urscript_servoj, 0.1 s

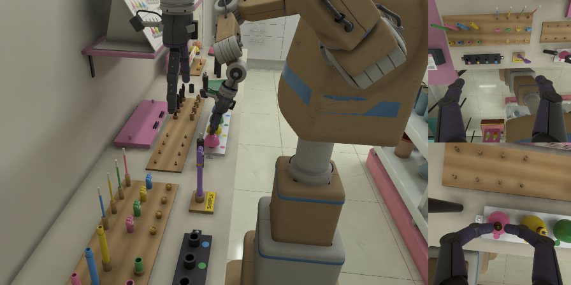R joints 77 29 -116 121 -66 -46 -95, 319 -209 79, 33 2 -94, 7 -100 0, 15, tips 0 -17 130, 0 15 130. L joints 135 30 -107 110 -83 38 -102, 342 226 409, 0 0 -100, 0 -100 0, 126, tips 0 75 146, 0 -74 147. Torso joints 626. Base. Camera 216 854 677, 7 -85 -52, -99 -10 3
servoj([1.3439, 0.5064, -2.0243, 2.1204, -1.1442, -0.7982, -1.6662]) # right
rq_move(224) # right
set_thumb([0.000, -0.017, 0.130]) # right
set_index([0.000, 0.015, 0.130]) # right
servoj([2.3596, 0.5152, -1.8665, 1.9286, -1.4470, 0.6685, -1.7885]) # left
rq_move(0) # left
set_thumb([0.000, 0.075, 0.146]) # left
set_index([0.000, -0.074, 0.147]) # left
set_torso([0.626])
set_base([0.000, 0.000, 0.0000])

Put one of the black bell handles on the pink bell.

servoj([1.3918, 0.5648, -2.0064, 2.1301, -1.1601, -0.7560, -1.6580]) # right
rq_move(209) # right
set_thumb([0.000, -0.021, 0.130]) # right
set_index([0.000, 0.021, 0.131]) # right
set_base([0.000, 0.000, 0.0002])
